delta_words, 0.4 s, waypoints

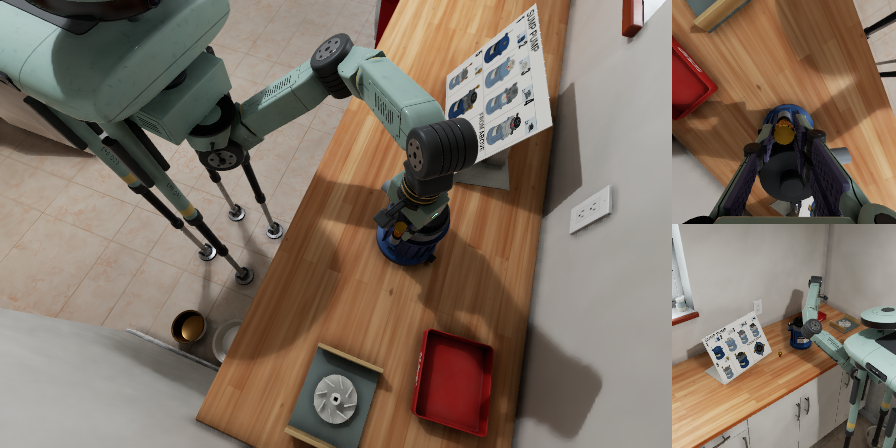R 143 581 256, 1 100 0, -60 1 80, 25. Base. Camera 798, 2 91 41, 100 -2 0

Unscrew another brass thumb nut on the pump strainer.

R right 0 ccw 55 close 4 B500500500
